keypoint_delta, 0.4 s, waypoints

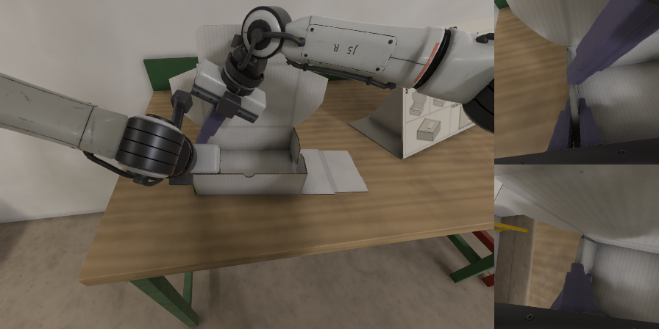R -104 293 379, -52 84 13, 85 52 7, 0. L -114 353 350, -1 76 64, 100 2 0, 10. Base. Head 0 45. Camera 382, 0 71 71, 100 0 0

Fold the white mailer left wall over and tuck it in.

R532459513531521480543518478 L499503501512500500488500500 B500500500 E499500
